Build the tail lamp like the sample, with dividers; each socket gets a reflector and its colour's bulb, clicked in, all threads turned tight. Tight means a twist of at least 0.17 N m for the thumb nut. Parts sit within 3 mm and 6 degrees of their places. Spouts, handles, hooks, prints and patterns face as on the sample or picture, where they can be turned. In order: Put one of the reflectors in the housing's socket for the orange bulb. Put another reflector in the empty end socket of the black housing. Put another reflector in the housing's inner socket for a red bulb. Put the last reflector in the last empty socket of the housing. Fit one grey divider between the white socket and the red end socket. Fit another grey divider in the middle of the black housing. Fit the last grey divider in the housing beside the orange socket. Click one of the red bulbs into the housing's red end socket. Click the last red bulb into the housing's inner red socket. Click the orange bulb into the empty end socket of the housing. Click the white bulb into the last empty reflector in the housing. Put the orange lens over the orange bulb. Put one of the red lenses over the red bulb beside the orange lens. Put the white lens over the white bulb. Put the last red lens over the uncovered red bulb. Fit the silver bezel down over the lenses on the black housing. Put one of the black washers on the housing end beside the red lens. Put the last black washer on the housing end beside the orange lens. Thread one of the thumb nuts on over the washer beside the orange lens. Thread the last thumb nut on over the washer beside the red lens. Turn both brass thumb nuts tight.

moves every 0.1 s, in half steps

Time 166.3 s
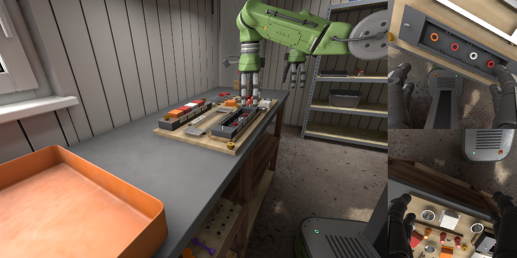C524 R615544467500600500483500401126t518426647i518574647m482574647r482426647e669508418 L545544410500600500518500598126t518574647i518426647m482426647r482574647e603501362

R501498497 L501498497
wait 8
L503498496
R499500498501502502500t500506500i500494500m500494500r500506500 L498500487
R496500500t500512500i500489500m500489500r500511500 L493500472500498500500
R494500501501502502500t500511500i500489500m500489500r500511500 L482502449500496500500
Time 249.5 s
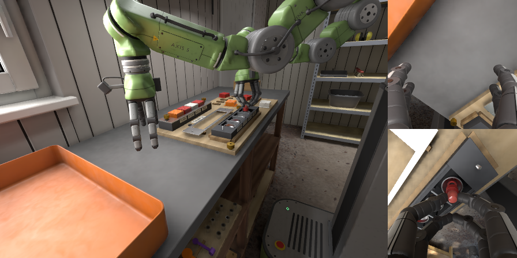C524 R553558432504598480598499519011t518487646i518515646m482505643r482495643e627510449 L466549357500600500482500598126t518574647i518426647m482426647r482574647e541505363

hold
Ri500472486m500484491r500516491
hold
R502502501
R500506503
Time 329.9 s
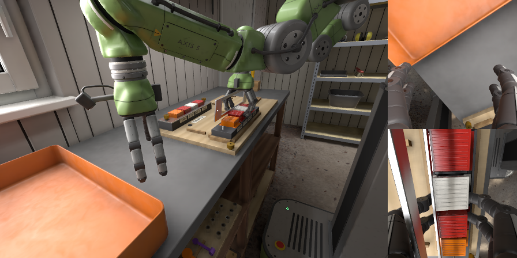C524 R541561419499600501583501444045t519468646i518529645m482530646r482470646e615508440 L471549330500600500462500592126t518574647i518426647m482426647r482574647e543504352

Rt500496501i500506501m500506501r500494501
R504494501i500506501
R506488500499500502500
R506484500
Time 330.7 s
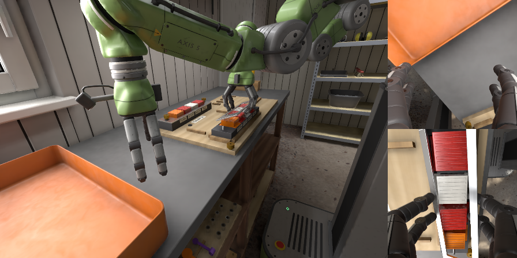C524 R541557419498600500583502444053t519465647i518534647m482534647r482464647e616507441 L471549330500600500462500592126t518574647i518426647m482426647r482574647e543504352

hold
Ri500506500m500504500
Ri500510501m500510501
hold
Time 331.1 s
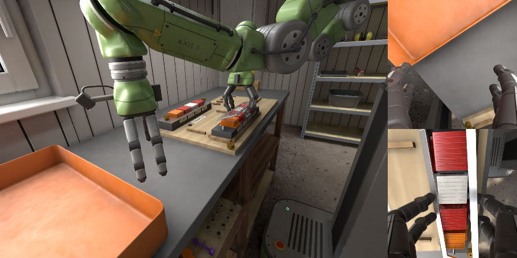C524 R541557419498600500583502444057t519465647i518538647m482537647r482464647e616507441 L471549330500600500462500592126t518574647i518426647m482426647r482574647e543504352

Ri500510500m500510500
Ri500508500m500509500
Ri500507499m500508499
hold
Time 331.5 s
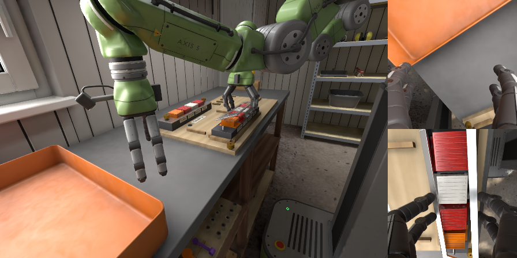C524 R541557419498600500583502444067t519465647i518548647m482548647r482464647e616507441 L471549330500600500462500592126t518574647i518426647m482426647r482574647e543504352

hold
hold
hold
R506500500
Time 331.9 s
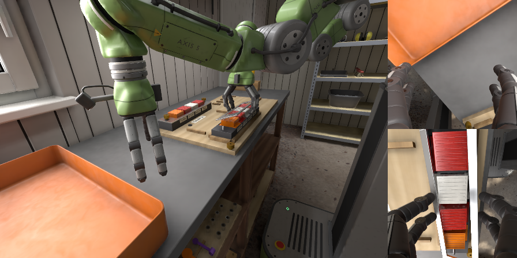C524 R541557419498600500583502444069t519465647i518550647m482551646r482464647e616507441 L471549330500600500462500592126t518574647i518426647m482426647r482574647e543504352

hold
R504500498
R506500500
R506498500
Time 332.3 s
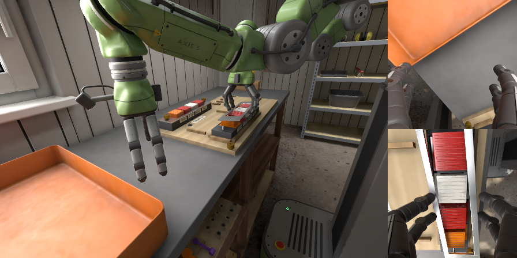C524 R541557419498600501583502444069t519465647i518550647m482551646r482464647e616507441 L471549330500600500462500592126t518574647i518426647m482426647r482574647e543504352

hold
R504498498
hold
hold
